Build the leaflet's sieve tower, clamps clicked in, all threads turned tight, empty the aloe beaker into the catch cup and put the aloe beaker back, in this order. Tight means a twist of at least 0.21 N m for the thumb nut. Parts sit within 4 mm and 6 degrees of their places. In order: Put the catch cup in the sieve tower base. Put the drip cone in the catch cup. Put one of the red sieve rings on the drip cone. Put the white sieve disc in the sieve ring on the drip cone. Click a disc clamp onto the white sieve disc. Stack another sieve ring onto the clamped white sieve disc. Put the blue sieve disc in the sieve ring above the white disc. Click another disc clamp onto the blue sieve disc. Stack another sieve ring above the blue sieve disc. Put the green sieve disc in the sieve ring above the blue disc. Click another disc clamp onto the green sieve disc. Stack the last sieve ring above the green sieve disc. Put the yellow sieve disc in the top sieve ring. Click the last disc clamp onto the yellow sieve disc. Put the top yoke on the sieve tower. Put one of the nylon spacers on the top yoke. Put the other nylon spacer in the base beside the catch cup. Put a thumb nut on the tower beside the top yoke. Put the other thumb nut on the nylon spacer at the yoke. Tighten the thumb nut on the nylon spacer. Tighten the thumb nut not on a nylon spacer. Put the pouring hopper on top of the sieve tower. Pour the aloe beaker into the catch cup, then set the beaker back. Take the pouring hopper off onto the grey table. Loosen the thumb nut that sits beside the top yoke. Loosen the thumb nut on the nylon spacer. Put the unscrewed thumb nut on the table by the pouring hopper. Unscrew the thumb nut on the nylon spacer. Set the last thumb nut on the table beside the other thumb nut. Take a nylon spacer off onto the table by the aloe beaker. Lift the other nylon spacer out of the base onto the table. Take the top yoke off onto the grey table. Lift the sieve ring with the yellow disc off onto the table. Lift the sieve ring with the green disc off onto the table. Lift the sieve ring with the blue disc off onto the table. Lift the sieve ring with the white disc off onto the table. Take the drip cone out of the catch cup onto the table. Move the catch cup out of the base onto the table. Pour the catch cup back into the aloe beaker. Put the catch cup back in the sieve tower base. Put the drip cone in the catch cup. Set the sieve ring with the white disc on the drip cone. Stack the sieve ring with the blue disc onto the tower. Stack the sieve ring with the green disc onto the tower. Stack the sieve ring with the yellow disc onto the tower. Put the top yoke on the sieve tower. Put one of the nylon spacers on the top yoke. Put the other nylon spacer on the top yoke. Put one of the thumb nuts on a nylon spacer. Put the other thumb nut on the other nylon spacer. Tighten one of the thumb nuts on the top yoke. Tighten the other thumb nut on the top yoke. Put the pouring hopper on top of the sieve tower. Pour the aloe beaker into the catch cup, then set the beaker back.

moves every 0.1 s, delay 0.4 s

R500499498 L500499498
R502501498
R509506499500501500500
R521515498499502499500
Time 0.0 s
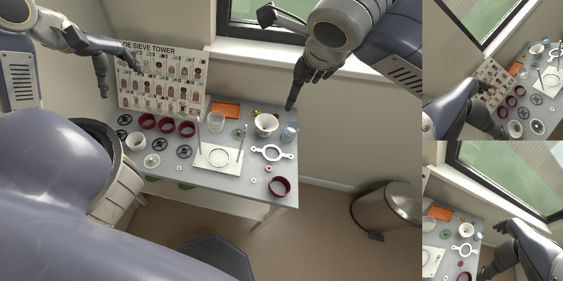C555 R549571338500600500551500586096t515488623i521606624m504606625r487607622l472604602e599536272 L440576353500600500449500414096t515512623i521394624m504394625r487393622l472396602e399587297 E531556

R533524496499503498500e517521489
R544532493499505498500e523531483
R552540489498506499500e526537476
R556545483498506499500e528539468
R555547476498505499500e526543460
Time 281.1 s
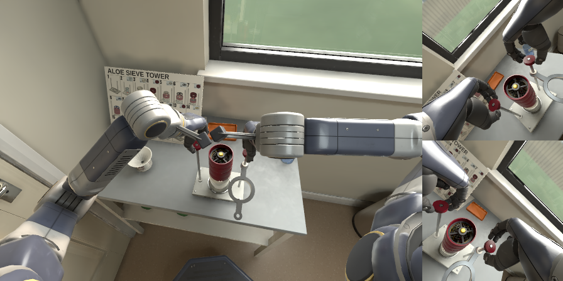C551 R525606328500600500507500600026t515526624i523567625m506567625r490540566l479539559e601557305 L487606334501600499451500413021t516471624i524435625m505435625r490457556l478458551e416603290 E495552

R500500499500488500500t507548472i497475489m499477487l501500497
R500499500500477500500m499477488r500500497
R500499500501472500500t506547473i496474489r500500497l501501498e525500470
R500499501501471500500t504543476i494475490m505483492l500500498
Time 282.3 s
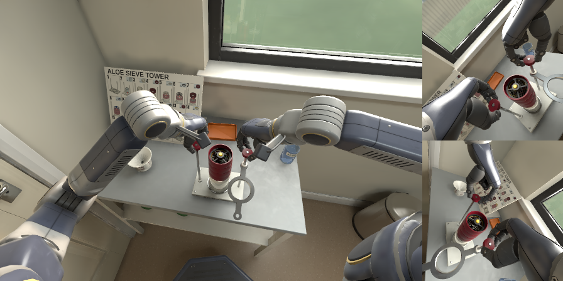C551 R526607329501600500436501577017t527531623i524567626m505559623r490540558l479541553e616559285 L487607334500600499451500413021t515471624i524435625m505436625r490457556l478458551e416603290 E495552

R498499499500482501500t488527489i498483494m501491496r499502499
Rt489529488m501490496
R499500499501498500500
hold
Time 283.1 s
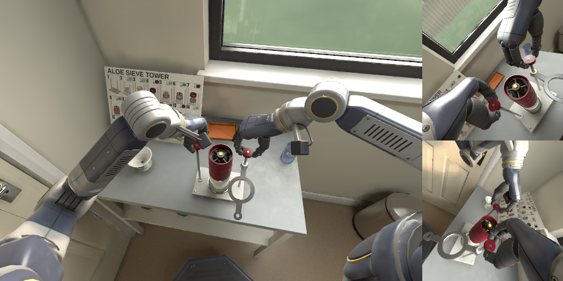C551 R525606329500600501406500534021t518528624i524565625m506563625r490543556l478542551e617564284 L487606334500600500451500413021t515471624i524435625m506435625r490457556l478458551e416603290 E495552

R499499499499516500500t500498500i500502500m500502500e502486498
R499499499499532499500t499497500i500503500m500503500e502485499
R499499499500539500500t500496500i500504500m500504500
R499500499500540500500t499493500i500507500m500508500r500498504l501498503
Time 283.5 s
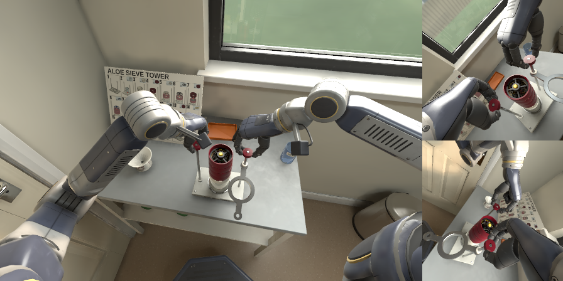C551 R525606329500600501406500534022t518528625i524566625m506563625r490543556l478542551e617564283 L487606334500600500451500413021t515471624i524435625m506435625r490457556l478458551e416603290 E495552

R499500498500541500500t498495500i500504500r500499504l500499503
R499499500500542500500t498497500r500498507l501498506
R499499500500543500500t498500500l500499503 Lt503468487i497515495
R499500500500544500500r500500504l500500502e463494547
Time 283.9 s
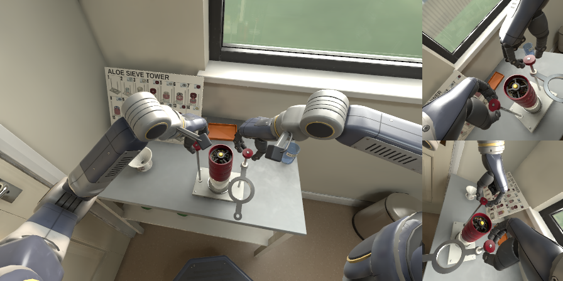C551 R525606329501600500431501572030t518524625i524570625m506567625r490543556l478542551e617560283 L487607334500600500451500413021t515471624i524435625m507435625r490457556l478458551e416603290 E495552

R499500500500531500500r500500502l500500502
R500499500500514499500r500500502
hold
R500500498r500500502l501500501
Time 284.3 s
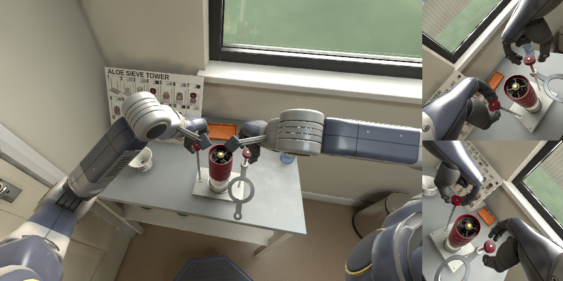C551 R525606328500600500487500599039t516520625i524573625m506574625r490540563l478540556e609557296 L487607334500600500451500413021t515471624i524435625m507435625r490457556l478458551e416603290 E495552

Rt500502500i500498500m500499500l501499502
Rt500511500i500490500m500491500
R500501498t500509498i499496499m500497499r500500499l500500501
Rt500501500i500499500m501500500r500499500
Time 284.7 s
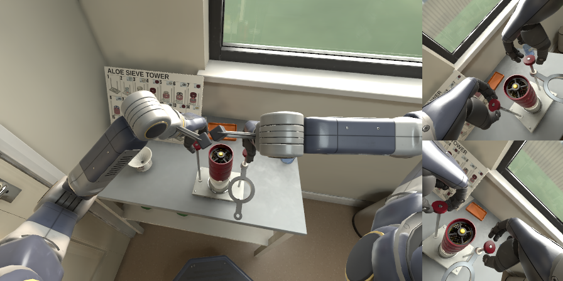C551 R525605329500600500508500600038t515520625i524573625m506574625r490541565l478540558e601555305 L487606334500600500451500413021t515471624i523435625m507435625r490457556l478458551e416603290 E495552

Rt500499500i500498500m500496500
Rt500498501i500501501m500497501
R500500499500499500500t500499500i500501500m500496500
R500500499500491500500t500505499i500497499
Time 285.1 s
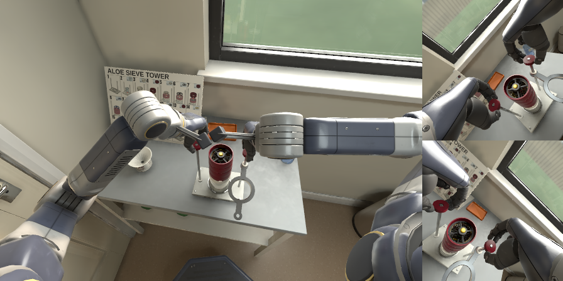C551 R525606328501600500507500600026t515527624i524567625m506568625r490541566l479539560e601556305 L487606334501600500451500413021t515471624i523435625m507435625r490457556l478458551e416603290 E495552

R500499499500480500500t502526492i498486496m500489496r500501498l501500498
R500499499500473500500t505543480i497477492m499481491r500500497e525502471
R500499500501471501500t505544477i497476491m499479489l501500497
R499499500501471501500t504547473i497474489m499478488r500500497
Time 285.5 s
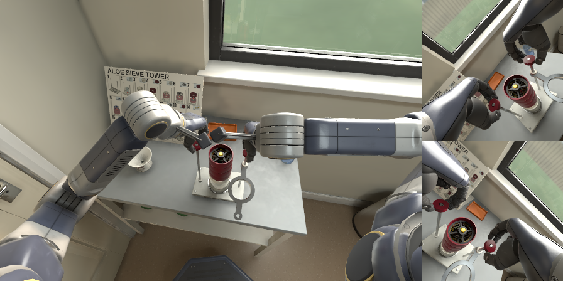C551 R525606328501600500505500600028t515525625i524569626m506566625r490540566l478539560e601556305 L487606334501600500451500413021t515471624i523435625m507435625r490457556l478458551e416603290 E495552

R498498500500471500500t500546473i497473489m499480489r500500497l501500497e518501474
R496498499500470500500t496545475m498482491r500500497
R496498499501470500500t494541478i493477491m499484492r500500497l500500498
R498498501501470501500t492533484i489488495m502487494r500500497l500500498
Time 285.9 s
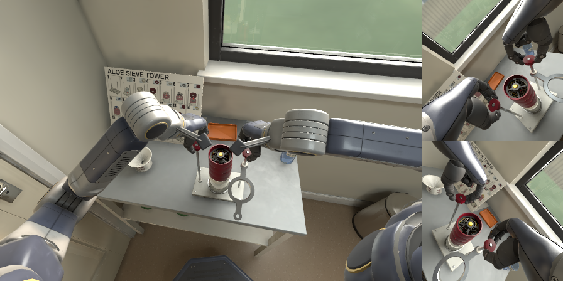C551 R525607328501600500467500594020t522530624i524566625m506562624r490540564l479539557e611557294 L487606334500600500451500413021t515471624i523435625m507435625r490457556l478458551e416603290 E495552

R498498502500470501500t489525490i489491497m504490496l500500498
R499498502500471500500t487517494i493492498m503491497r500501497l500501498
R499499502501471500500t486515495i496492498m503493497l500501498 Lt504467486m499513495
R500499502501479500500t486513495i498493498m502493497e497507505
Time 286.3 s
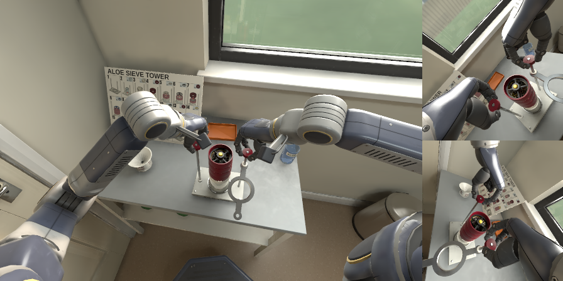C551 R525606328501600500430501572014t524533623i531561624m503563624r490540560l479539555e617558284 L487606335500600500451500413021t515471624i523435625m507435625r490457556l478458551e416603290 E495552

Rt487513495i499495498r500501499l500501499
R501499502500497499500t486517494i499493498m500492497r500502499
Rt486525490i499488496m500488495
Rt488533485i498483494m499484493 Lm500514494
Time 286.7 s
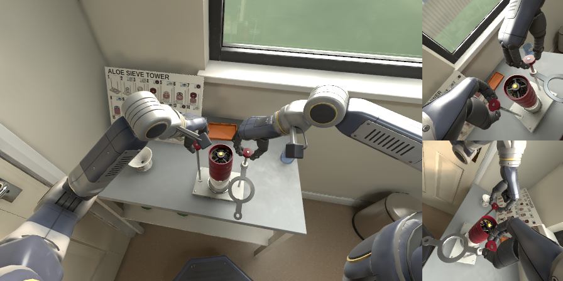C551 R524606328500600500407500537019t523530624i523563625m506564625r490540557l478540552e617562283 L487606335501600500451500413021t515471624i523435625m506435625r490457556l478458551e416603290 E495552

Rt493533486i498484494r499501500
Rt494515495i498493498m500493497
R500498502500500500500t500499500i499501500m501501500r500499500
R500498502500512500500t499497500i499503500m501502500r501499500
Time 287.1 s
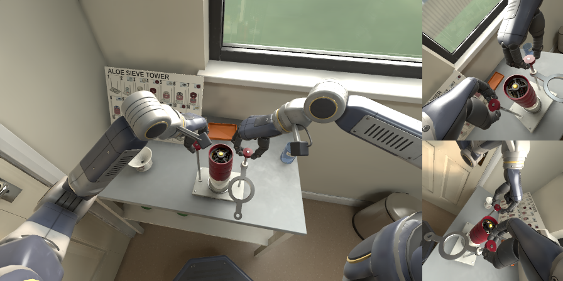C551 R525606328500600500406500533019t522530624i524564625m506565625r490542556l478541551e617562284 L487606335500600500451500413021t515471624i523435625m506435625r490457556l478458551e416603290 E495552

R500499501500529499500t499497500i500503500m500503500
R500499500500538499500t498497500i500504500m500504500e501488501
R500500499499540500500t496494500i500506500m500507500r500499502l500499502
R499500498499540500500t493493500r499499506l500499503
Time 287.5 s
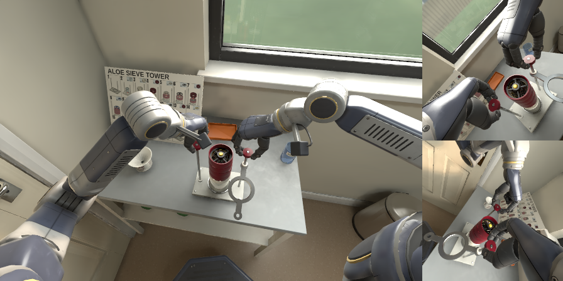C551 R525606329500600500406500535021t524529624i524565625m506565625r490542556l478541551e617562284 L487606335500600500451500413021t515471624i523435625m506435625r490457556l478458551e416603290 E495552

R499500499500542500500t494495500
R499499500500544500500t496498500l501499505
R499499500500544500500t498500500r500500502
R499499499500535499500r500500502l501499504e465494540
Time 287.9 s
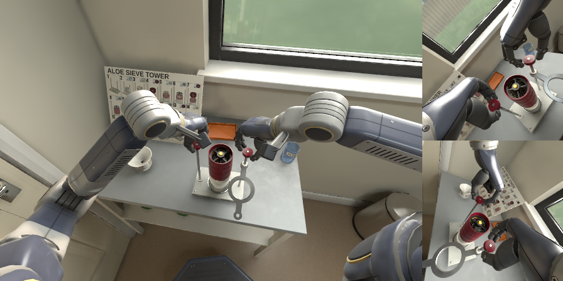C551 R525605329500600500439501579032t521523624i524571625m507571625r491541557l478541552e617557284 L487606334500600500451500413021t515471624i523435625m506435625r490457556l478458551e416602290 E495552

R499500499500518499500r500500502
Rr500500502l500500502
Rr500500502
hold
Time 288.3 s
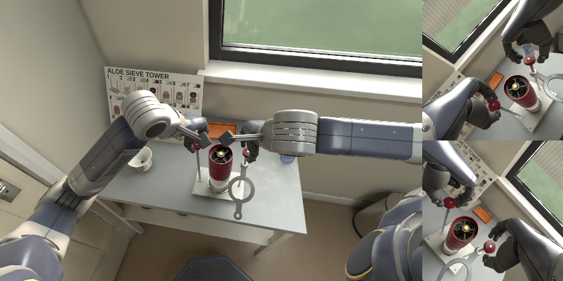C551 R525605329499600500497500600038t516520624i524573625m507573625r490540563l479539557e606556300 L487606334500600500451500413021t515471624i523435625m506435625r490457556l478458551e416602290 E495552

hold
R501500499500501500500t500503500i500497500m500497500 Lt502466485
R502501498t500511500i500490500m500489500
Rt500512498i499495499m500495499r500500499l500500499
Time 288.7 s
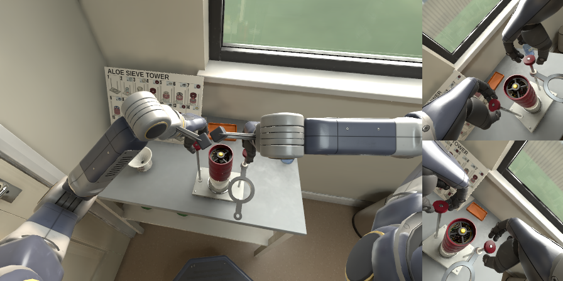C551 R525606329500600500507500600038t515520624i524573625m507573625r490540565l479539559e601555305 L487606334500600500451500413021t515471624i523435625m506435625r490457556l478458551e416603290 E495552

Rt499501500i500498500m500498500r500500501l501500500
R500499499t500502500i500498500m500499500
R500499500500498500500t502522494i499487497m499488497r500500499l500500499
R500499500500487500500t505541482i497478492m499479491r500500497l500500497
